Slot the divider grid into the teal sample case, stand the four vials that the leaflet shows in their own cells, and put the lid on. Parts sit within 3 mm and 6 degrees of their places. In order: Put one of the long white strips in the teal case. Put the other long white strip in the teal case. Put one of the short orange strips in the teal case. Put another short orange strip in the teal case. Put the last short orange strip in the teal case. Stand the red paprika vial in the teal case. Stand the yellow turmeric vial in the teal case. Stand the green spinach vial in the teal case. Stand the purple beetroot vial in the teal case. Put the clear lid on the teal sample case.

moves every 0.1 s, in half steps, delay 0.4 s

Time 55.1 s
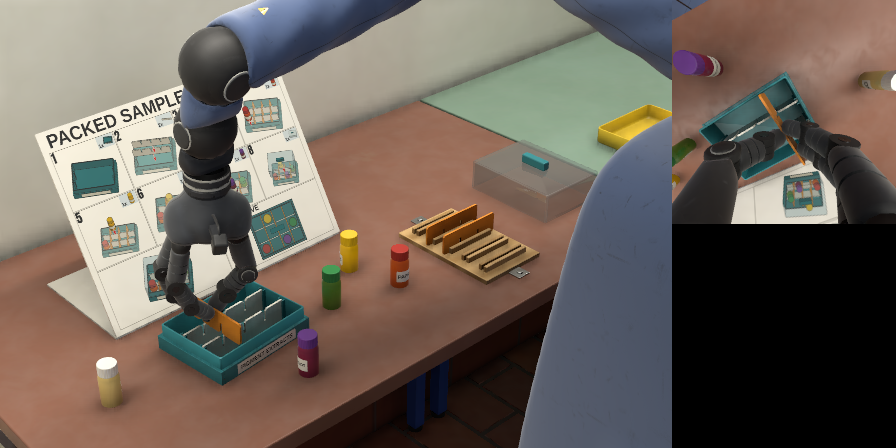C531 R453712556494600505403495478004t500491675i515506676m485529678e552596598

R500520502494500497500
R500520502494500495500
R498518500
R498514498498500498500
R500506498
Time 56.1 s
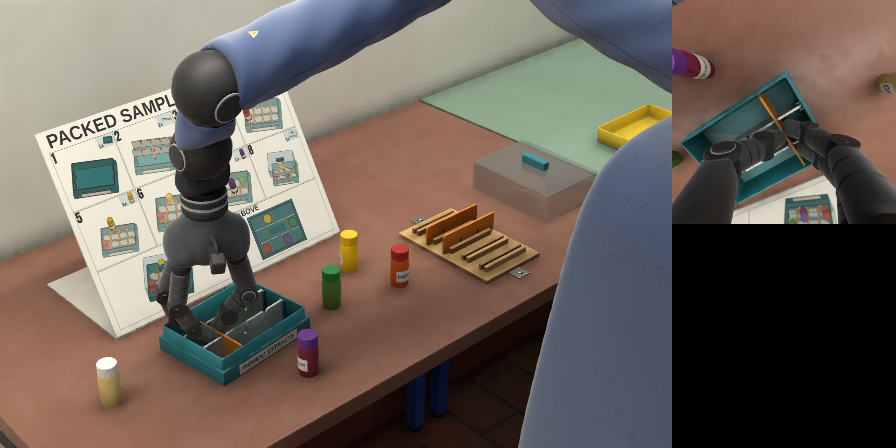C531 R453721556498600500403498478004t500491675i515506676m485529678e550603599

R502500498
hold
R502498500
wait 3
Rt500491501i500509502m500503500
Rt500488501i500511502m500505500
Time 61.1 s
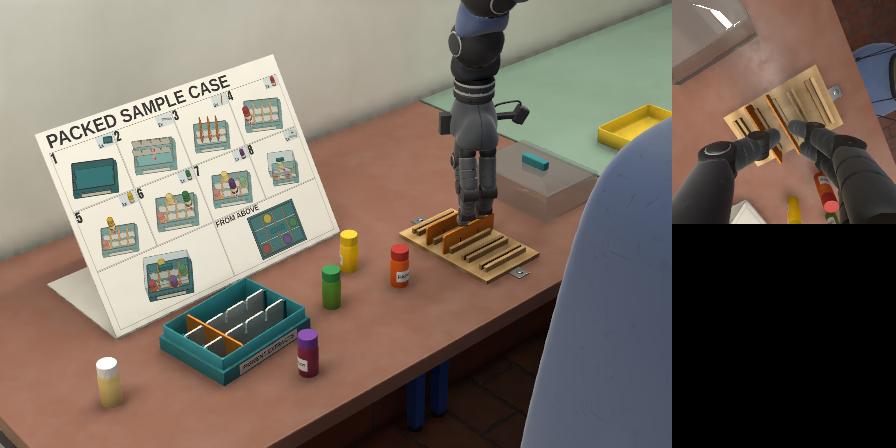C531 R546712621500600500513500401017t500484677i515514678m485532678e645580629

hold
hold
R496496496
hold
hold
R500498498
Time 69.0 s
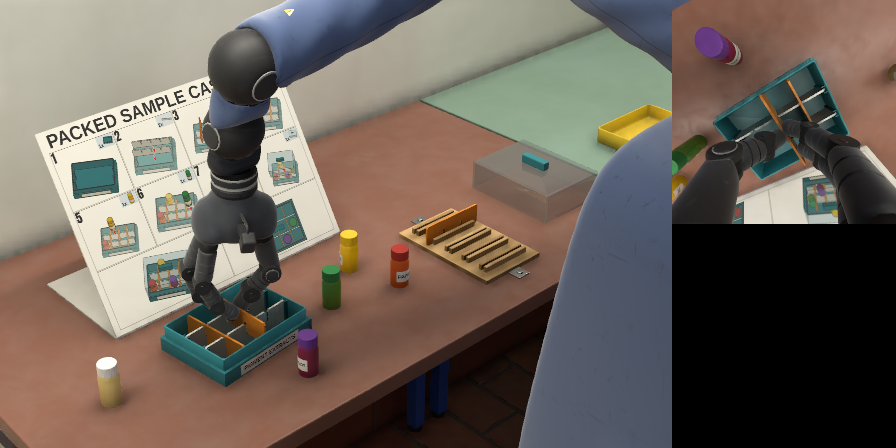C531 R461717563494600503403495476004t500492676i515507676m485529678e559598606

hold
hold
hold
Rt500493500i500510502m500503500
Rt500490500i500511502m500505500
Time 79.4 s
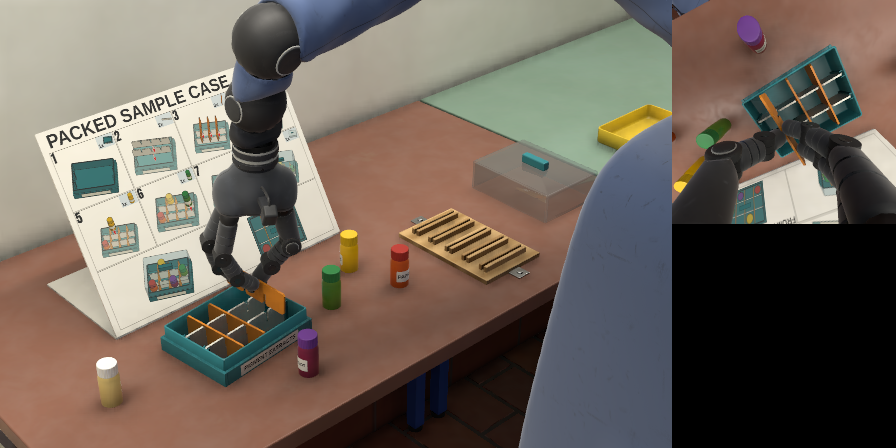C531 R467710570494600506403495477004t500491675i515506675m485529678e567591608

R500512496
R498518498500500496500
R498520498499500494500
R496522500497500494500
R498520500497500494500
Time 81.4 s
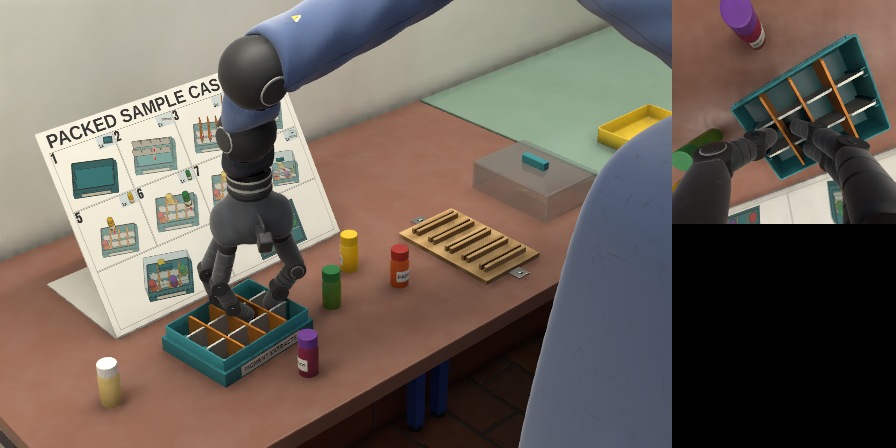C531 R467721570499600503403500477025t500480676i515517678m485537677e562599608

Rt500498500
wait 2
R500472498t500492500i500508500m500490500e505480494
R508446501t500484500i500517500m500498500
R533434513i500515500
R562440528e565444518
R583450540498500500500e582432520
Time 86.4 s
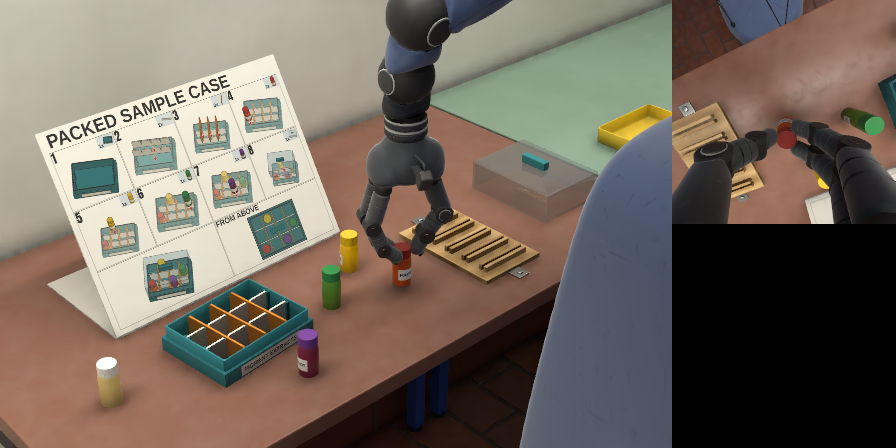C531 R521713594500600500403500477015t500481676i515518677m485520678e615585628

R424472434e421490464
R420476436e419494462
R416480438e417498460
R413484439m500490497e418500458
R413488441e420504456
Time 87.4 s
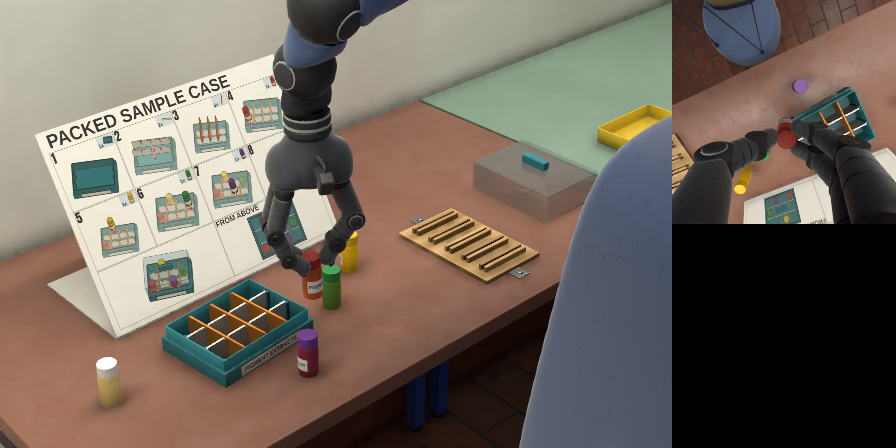C531 R488697561501600500403501477015t500482676i515518677m485519678e577576607

R453528471
R477524486
R494512495
hold
hold
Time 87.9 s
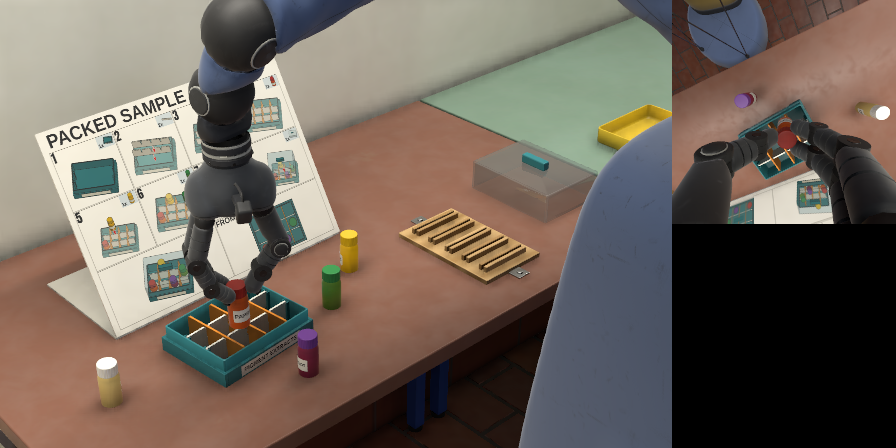C531 R464698546501600499403501477015t500482676i515518677m485519678e556580592

hold
R502516498500500502500
R502534498500500504500
R502544498
R502542498e489526505
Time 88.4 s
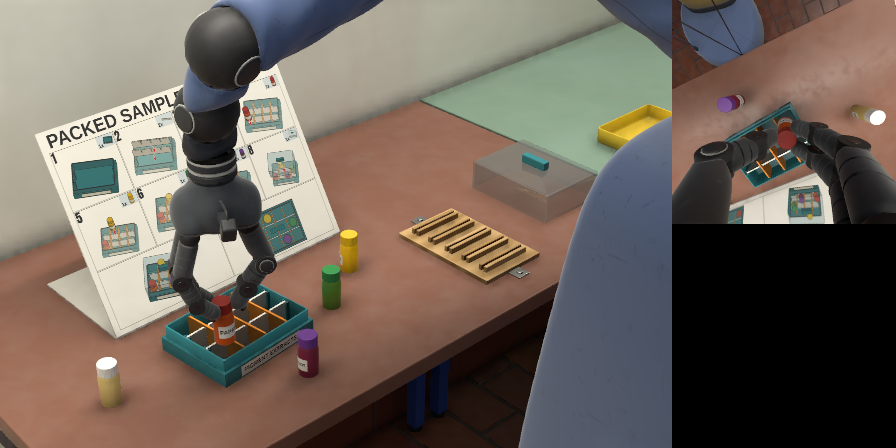C531 R460703544501600500403501477015t500482676i515517677m485519678e553582591

R502534496
R500522498
R500510498
hold
hold
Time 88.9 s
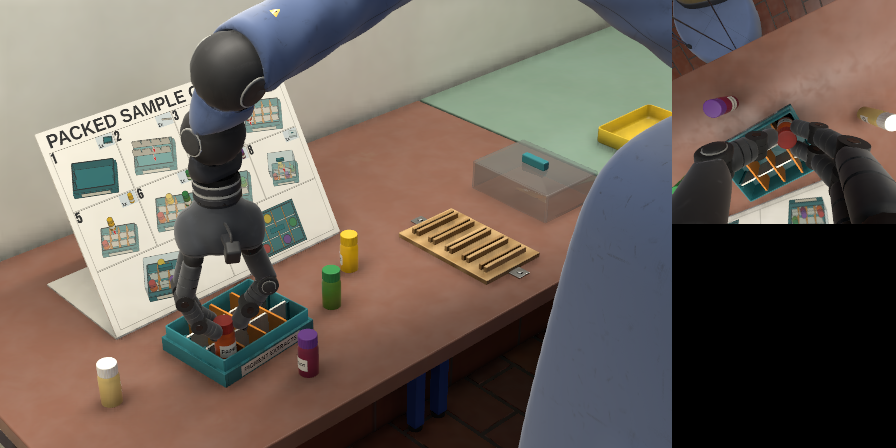C531 R460710544499600499403499477015t500482676i515517677m485519678e551588593

Rt500505498i500496499m500495498
Rt500499500i500499500m500499500
Rt500499500i500502500m500502500
Rt500498500i500503500m500503500
Rt500497500i500504500m500504500
Rt500496500i500504500m500504500
Ri500503500
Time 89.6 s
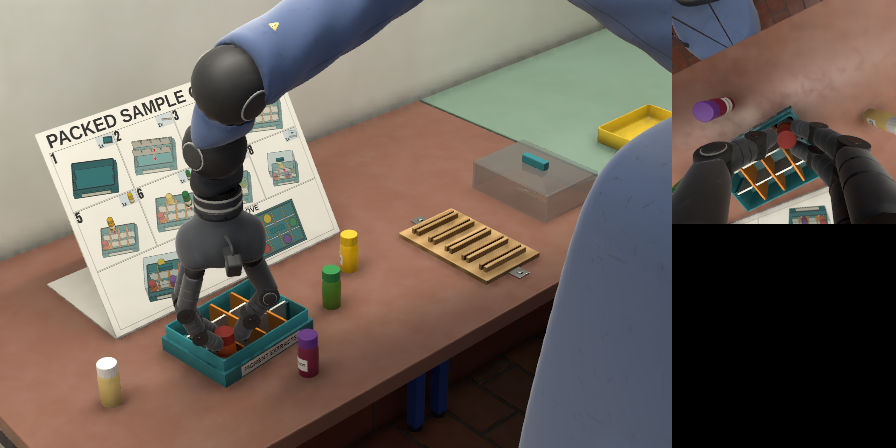C531 R460715544499600499403499477016t500481676i515518678m485520678e551590593

Rt500498500i500502500m500501500
R502484498t500498500i500502500
R502460498
R511444513
R526440539e542462518
R542446560e557462530
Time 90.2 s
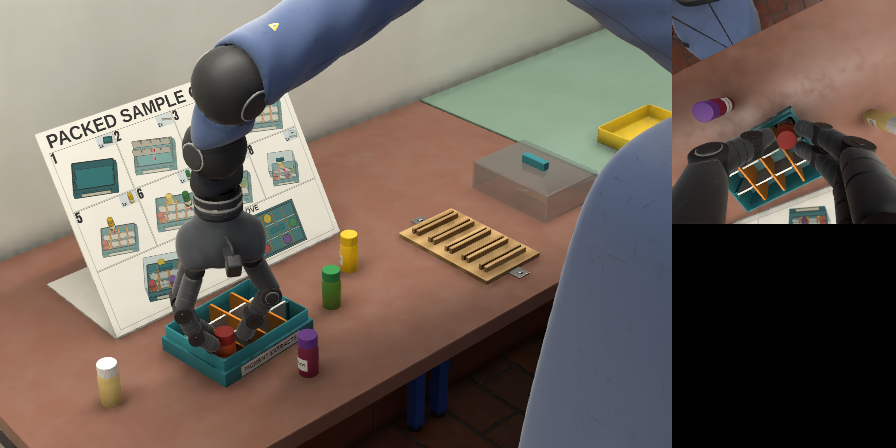C531 R460715544499600499403499477026t500476676i515523678m485525678e551590593

R551460571e566472541
R555474580500500498500
R556482582
R557488580
R557490580e569492539
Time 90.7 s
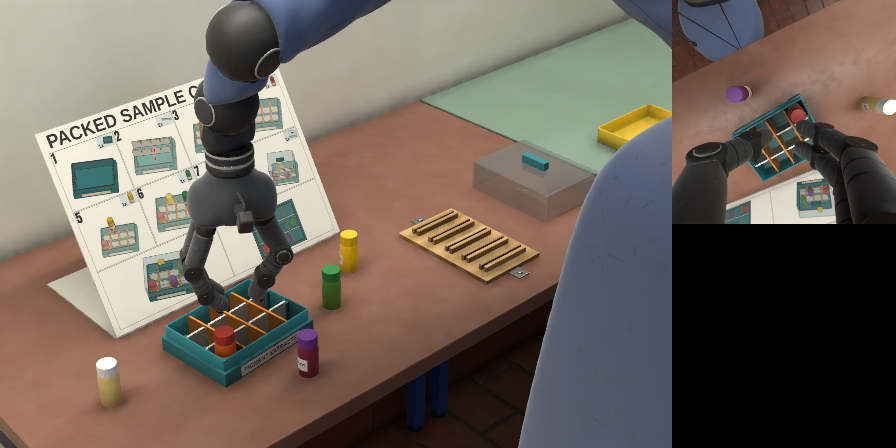C531 R465702551499600500403499477028t500474676i515524678m485525678e560581597

R556494582e567490535
R556498582
R555502580
R555508580
R553514577e558506528
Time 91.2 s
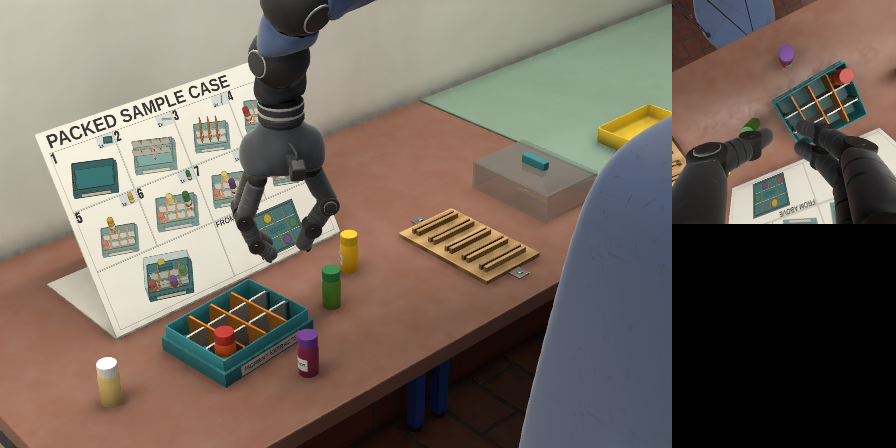C531 R480697574499600499403499477028t500474676i515524678m485525678e579577609

R551522575
R540528560
R526534539
R512526517
R504510504
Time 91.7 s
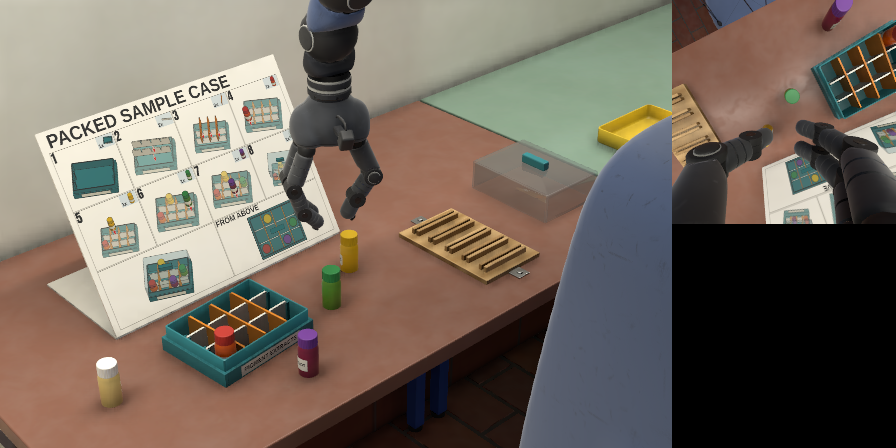C531 R494699595499600499403499477028t500474676i515524678m485525678e598578619

hold
R500498496502500500500
hold
hold
R496516496500500498500
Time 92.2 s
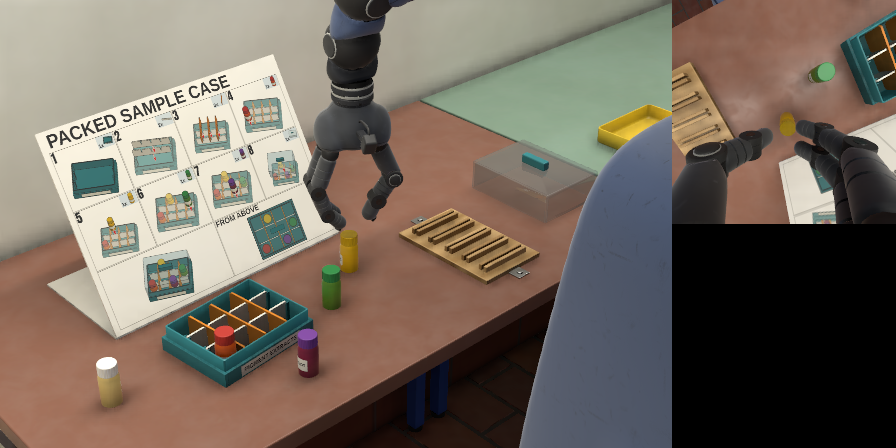C531 R502706607499600499403499477028t500474676i515524678m485525678e604582623

R497536494
R496540496e482524504
R498532498502500500500
R498516496
R500504496
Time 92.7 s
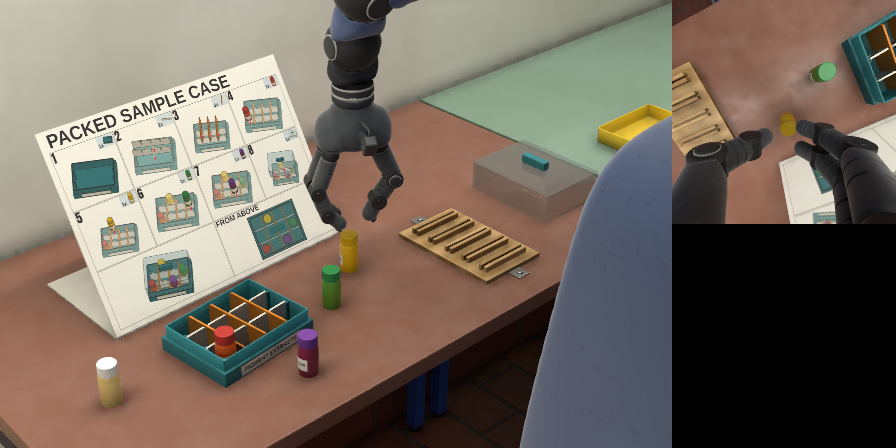C531 R502708607500600500403500477028t500474676i515524678m485525678e603583623

hold
hold
hold
hold
Rt500507501i500492501m500491500
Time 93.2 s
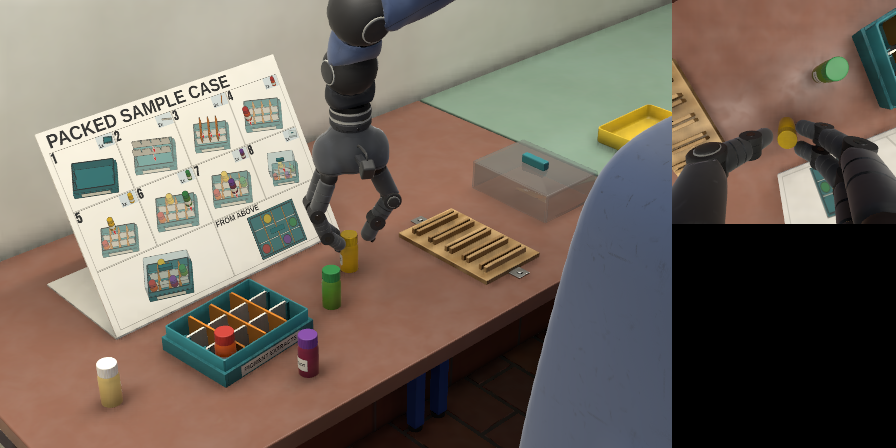C531 R502715607500600501403500477028t500474676i515524678m485525678e601587624

Rt500500501i500500501m500498499
Rt500504499i500496499m500495499
Rt500506500i500494500m500494500
Rt500505500i500494500m500496500
Rt500499500i500495500m500501500
Rt500504498i500498498m500496498
Rt500509496i500495497m500493497
Rm500493498
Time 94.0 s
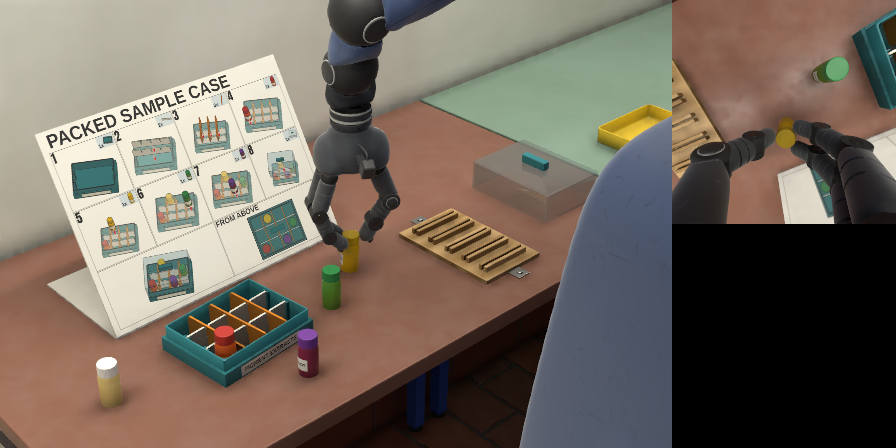C531 R502715607500600501403500477018t500479676i515520678m485519678e601587624

hold
R496486496
R491464491
R478448478
R456444460
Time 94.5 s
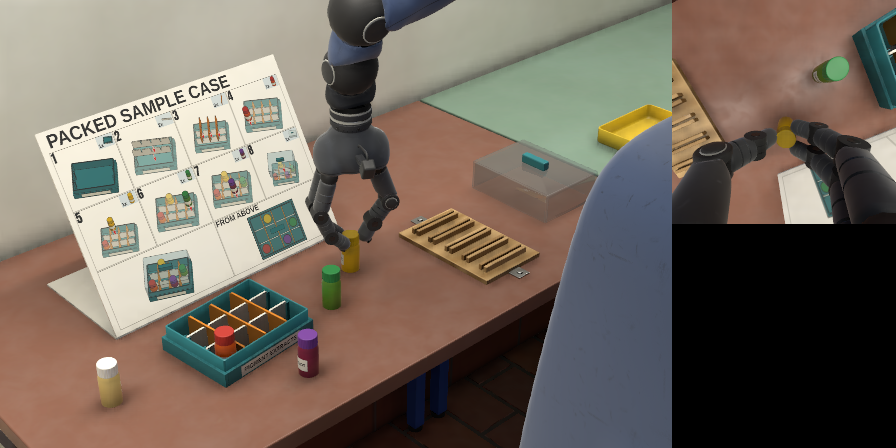C531 R502715607500600501403500477016t500480676i515518678m485518678e601587624

R439450448e443476464
R429460441e433480461
R428466437e431488461
R428474437e429496461
R428478437e428500459
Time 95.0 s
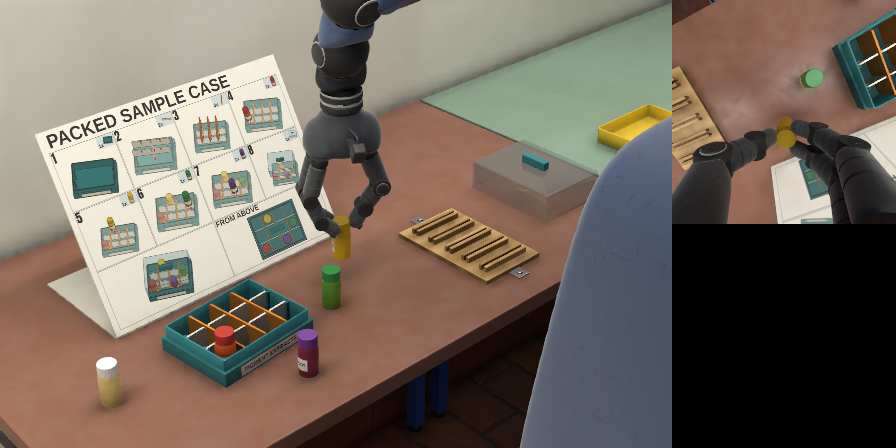C531 R498708603500600501403500477016t500480676i515518678m485518678e597582621

R426482435e428504457
R426488435e426508455
R424494434e426510453
R426502437e426516453
R430512437e428524455
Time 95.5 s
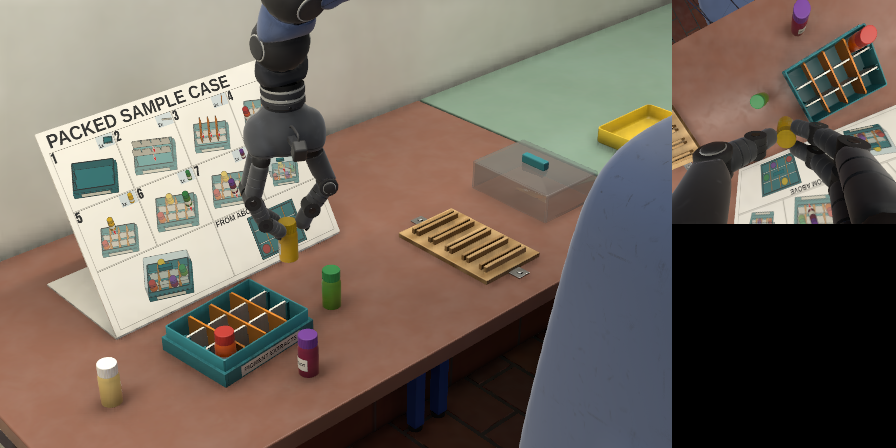C531 R477698586500600501403501477015t500480676i515518678m485518678e579578609

R443522448t500507498e439528464
R463528466e458528480
R483524484t500508497i500494498m500492497e478522494
R497510494t500507498m500493498
hold
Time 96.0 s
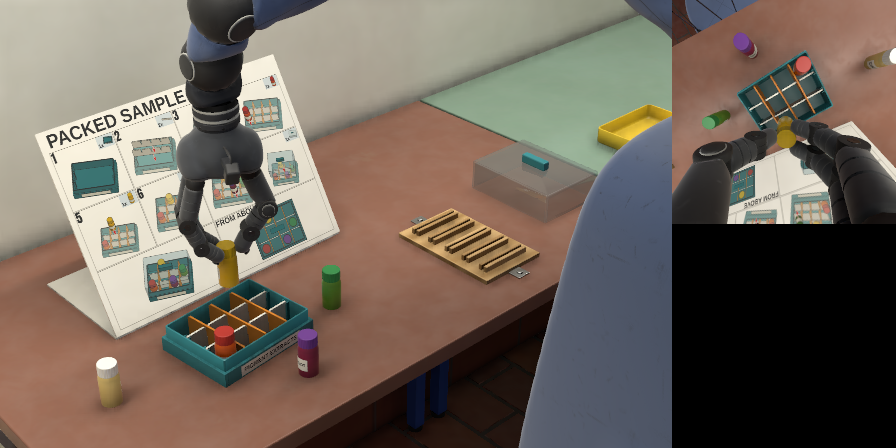C531 R457698568501600500403501477015t500480676i515518678m485518678e559580595

hold
Ri500495498
R500508500
R500524502500500498500
R500538502
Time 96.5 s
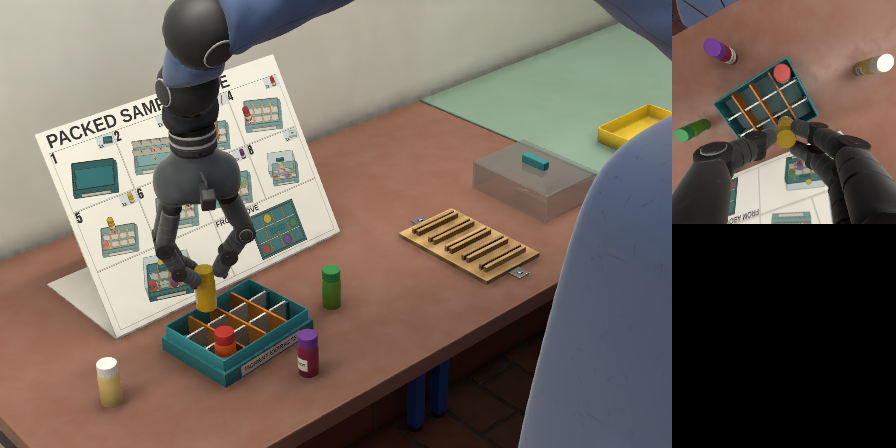C531 R452703564500600500403501477015t500480676i515518678m485518678e553584592

R500542500
R502536500
R502526498
R500514498
hold
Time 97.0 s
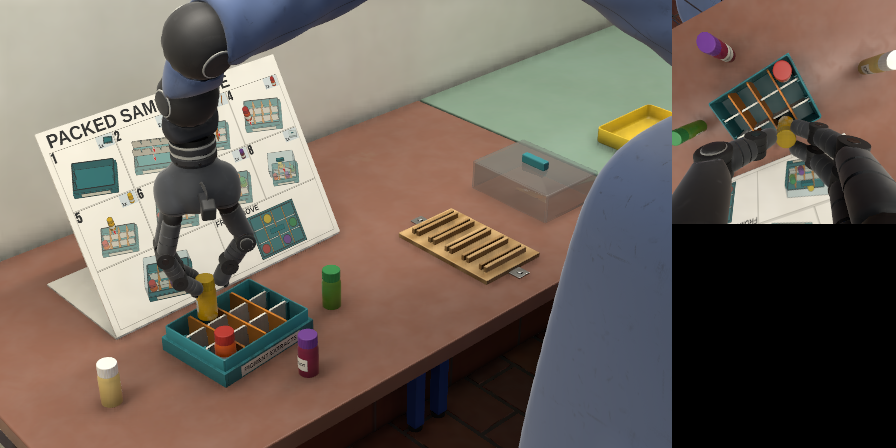C531 R452708564501600500403501477015t500480676i515518678m485518678e551587593

hold
Rt500506498i500496499m500495498
Rt500502499i500499499m500498499
Rt500499500i500501500m500501500
R502500498t500498500i500502500m500502500
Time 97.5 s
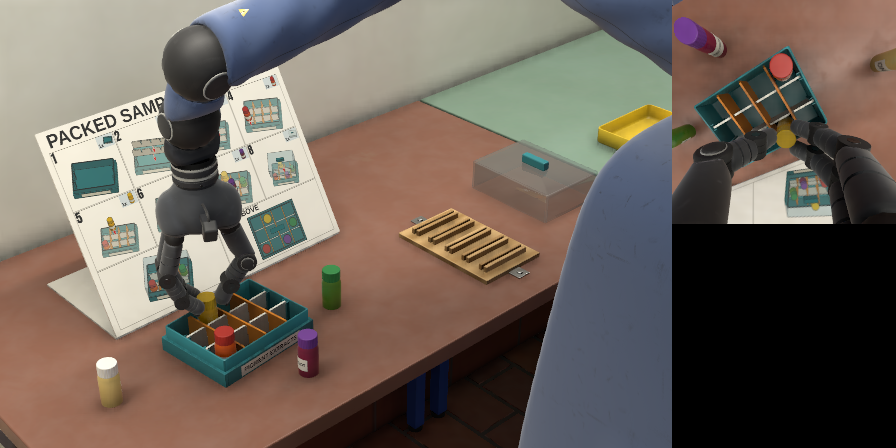C531 R452714564501600501403501477015t500480676i515518678m485518678e550592594

Rt500497500i500503500m500503500
Rt500496500i500504500m500504500
Ri500504500m500504500
hold
R500494498t500499500
R500472498e503484494
R506450501i500501500e515468495
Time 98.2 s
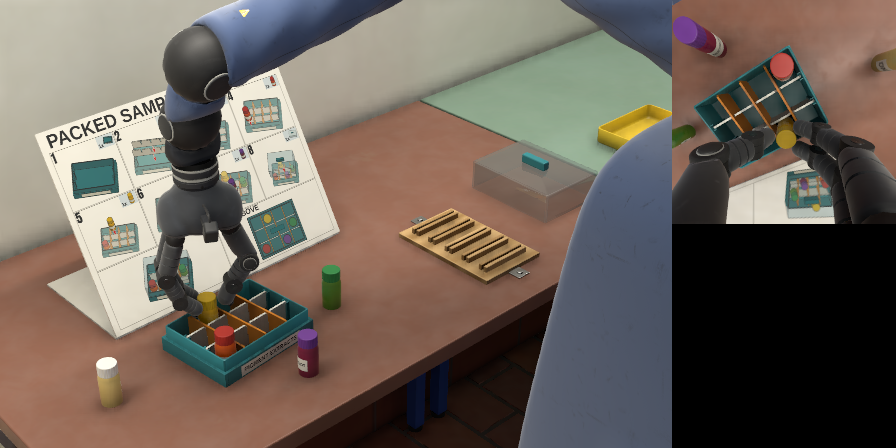C531 R452715564501600501403501477022t500477676i515521678m485522678e550592594

R537444514e539464516
R570454525e564468540
R589466535e581474554
R595480537e585482556
R597490538498500500500e585488556
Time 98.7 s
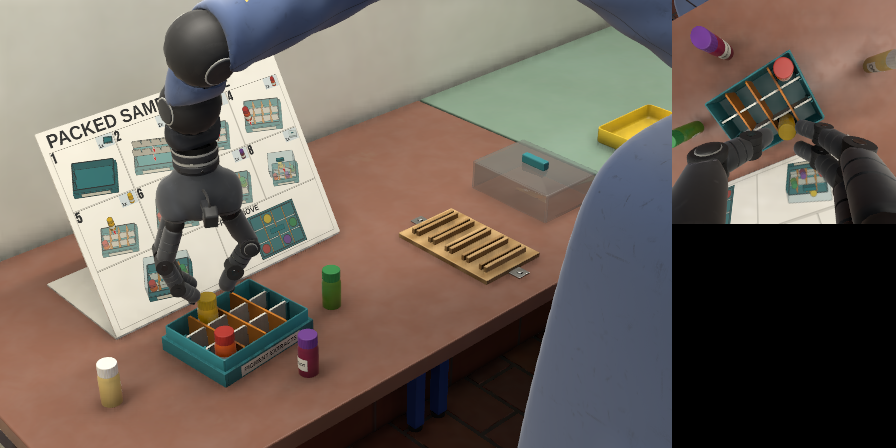C531 R453708565501600501403501477027t500474677i515524678m485524678e552588593

R597496536e585490552
R595502535
R587510533
R566518524
R541522516
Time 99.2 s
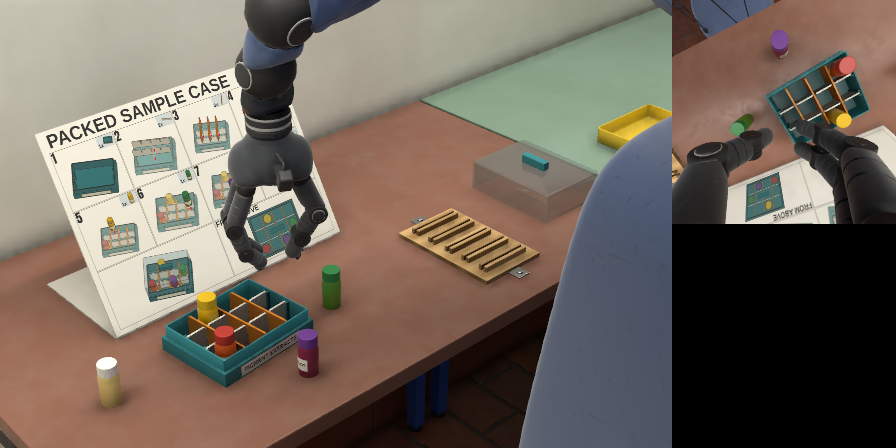C531 R477702575500600500403500477028t500474677i515524678m485524678e573580607

R518514506
R504504498
hold
hold
R498518496e492510501
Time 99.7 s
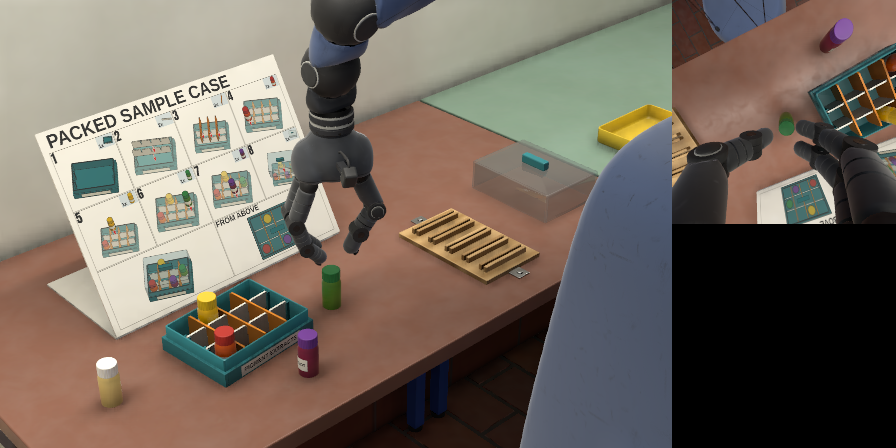C531 R495706582500600500403500477028t500474677i515524678m485524678e591582618

R494536495e487522507
R494540495e487528509
R498534498e491524509
R500520496
R500504496
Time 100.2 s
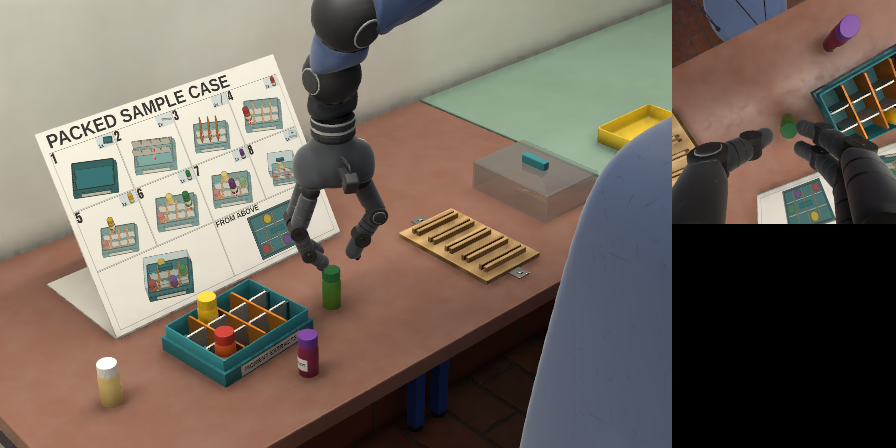C531 R495708582500600500403500477028t500474677i515524678m485524678e590582618

hold
hold
hold
hold
R498498498
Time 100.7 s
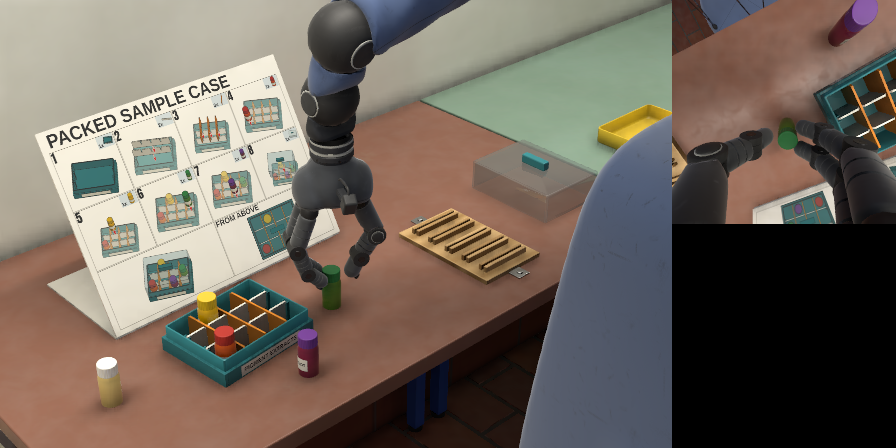C531 R495715582500600500403500477028t500474677i515524678m485524678e588587619

hold
R498498496
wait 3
Rt500508500i500492500m500492500
Rt500501500i500499500m500499500
Rt500505498i500497499m500496499
Rt500501500i500496500m500499500
Rt500499500i500496500m500499500
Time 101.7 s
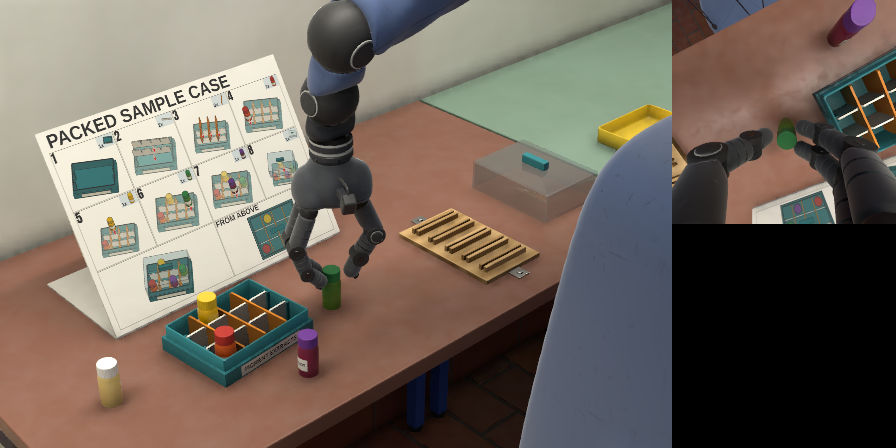C531 R495715582500600500403500477027t500475677i515524678m485524678e588587619

Rt500498501i500497501m500501500
Ri500496500
Rt500501500i500501500m500499500
Rt500505498i500497499m500495499
Rt500510497i500495498m500492498
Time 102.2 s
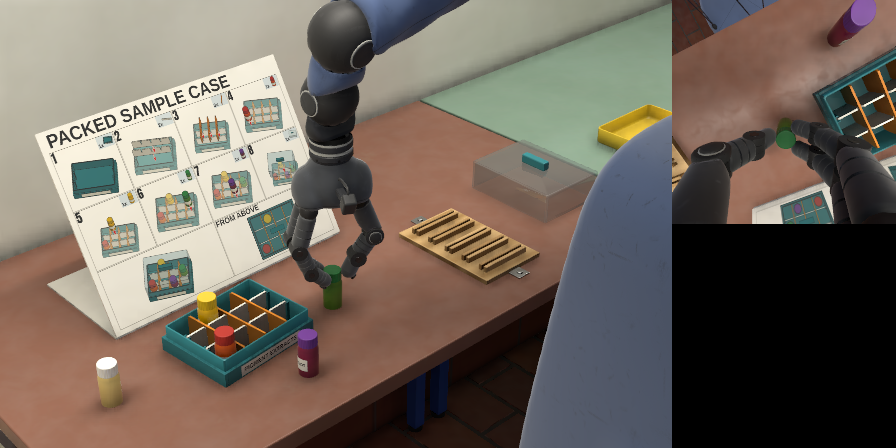C531 R495715582500600500403500477019t500478676i515518678m485521678e588587619

R498484498t500508497
R494462495t500507498m500493498
R477444488
R452438477e471470469
R429448467e448476459
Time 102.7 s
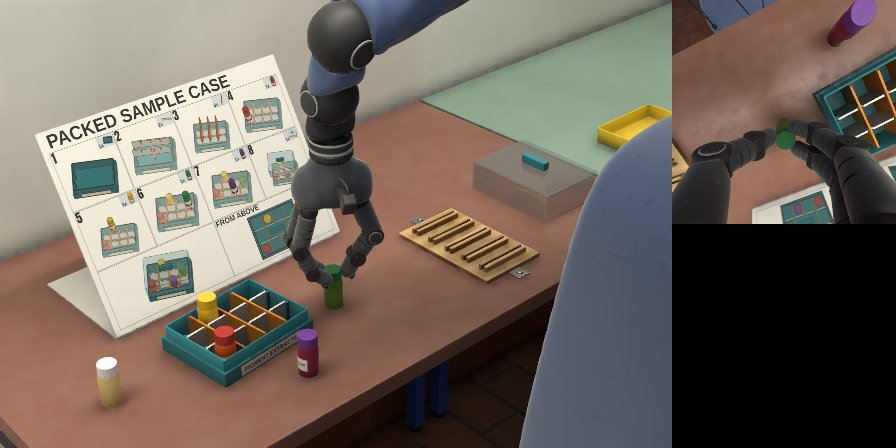C531 R495715582500600500403500477015t500480676i515516677m485520678e588587619

R417468462500500500500e434490455
R423488466
R442502474
R468506483t500507497i500495498m500492497
R487502491t500506498m500493498
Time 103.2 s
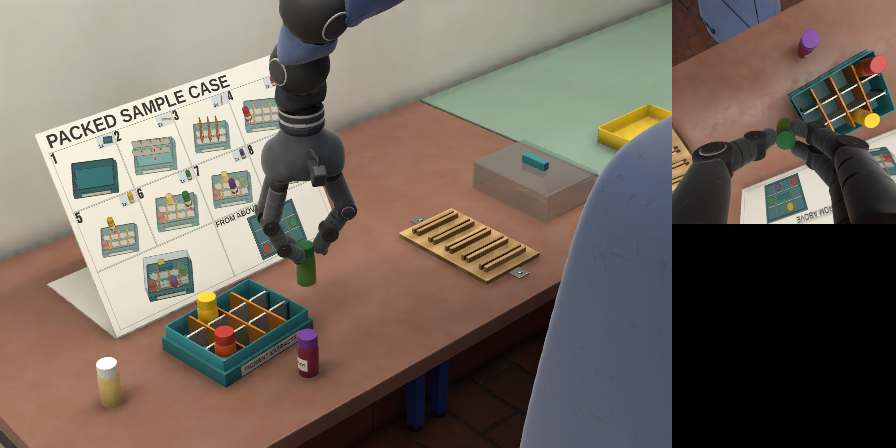C531 R483702576500600500403500477015t500480676i515516677m485520678e582580612

hold
Ri500496499
hold
R500508498502500502500
R500526496502500504500
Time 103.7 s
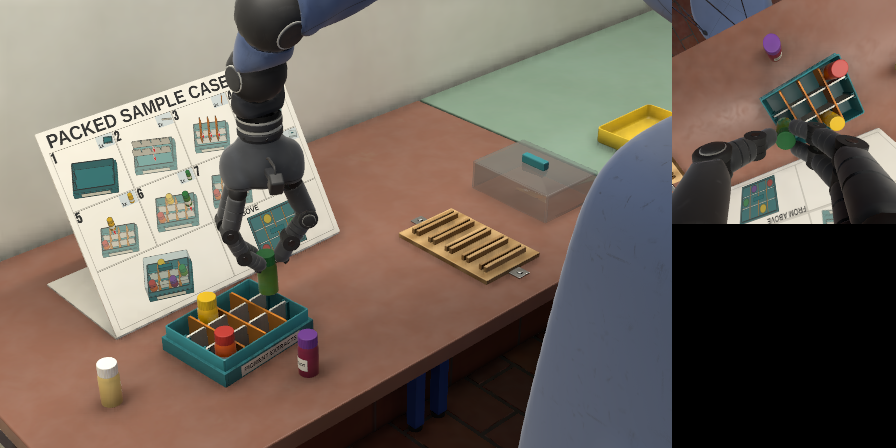C531 R472702572500600500403500477015t500480676i515515677m485520678e571582605

R502540496502500504500
R502544498e493528511
R500538498500500502500e493522507
R500528496
R500516496
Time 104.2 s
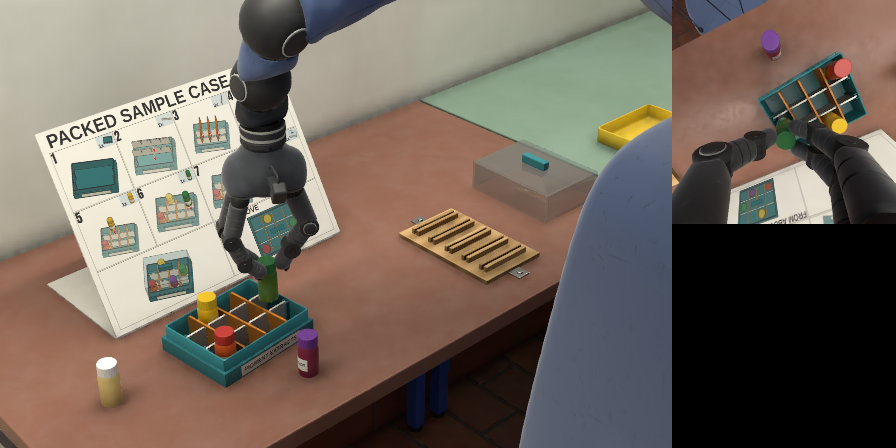C531 R472706571498600500403498477015t500480676i515515677m485520678e571583607

hold
hold
R498500498t500505498m500494498
Rt500502499i500499499m500498499
Rt500499500i500501500m500501500
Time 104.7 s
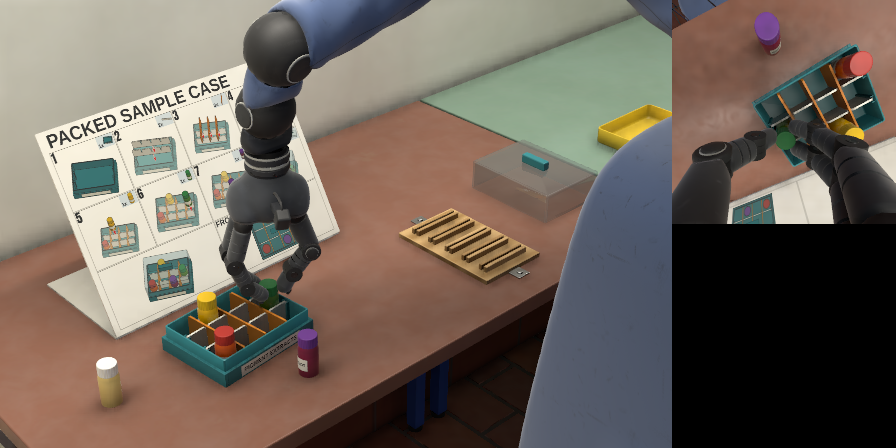C531 R472715572497600500403497477015t500480676i515515677m485520678e569588609

Rt500498500i500503500m500502500
Rt500497500i500504500m500504500
Rt500496500i500504500m500504500
R500498498
Rt500499500i500505500
R500494498
R500474498t500500501i500504501
R503452492
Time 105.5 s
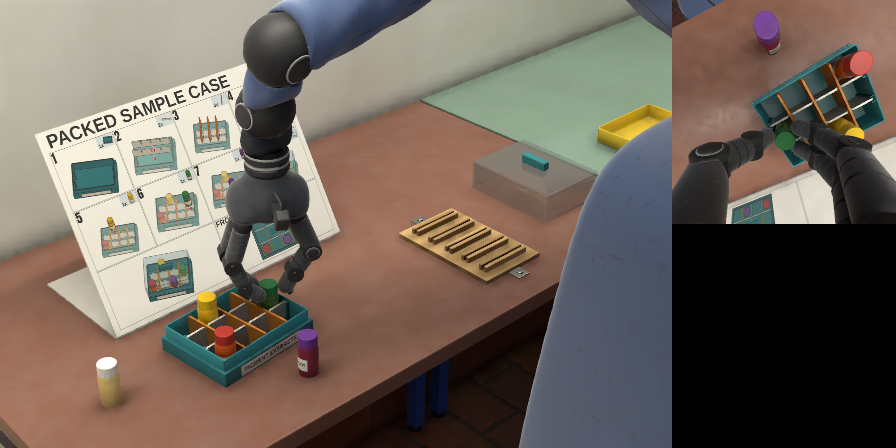C531 R472715572497600500403497477023t500476676i515519677m485523678e569589609

R515444467500500498500t500499500
R530450443e507468487
R538466423500500498500e505474488
R543482414e499486492
R543498414e491498493
